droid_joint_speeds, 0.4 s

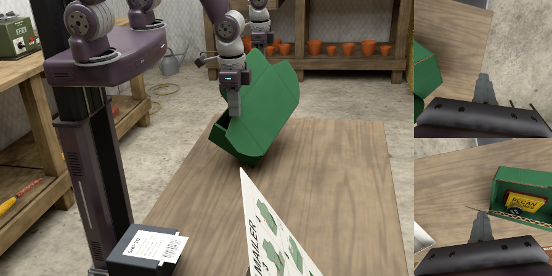R joints 3 29 26 98 1 27 -3, 443 -207 202, 0 1 -100, 1 100 1, 0. L joints 4 52 -14 118 0 24 -5, 451 215 196, 0 0 -100, 1 100 0, 0. Torso joints 827. Base. Camera 665 -1201 640, -26 85 -45, 96 25 -8

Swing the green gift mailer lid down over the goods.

[0.02, 0.00, 0.01, 0.00, 0.00, -0.01, -0.02, 1.00, 0.00, 0.00, 0.00, 0.00, 0.00, 0.00, 0.00, 1.00, 0.001, 0.000, 0.000, 0.000]
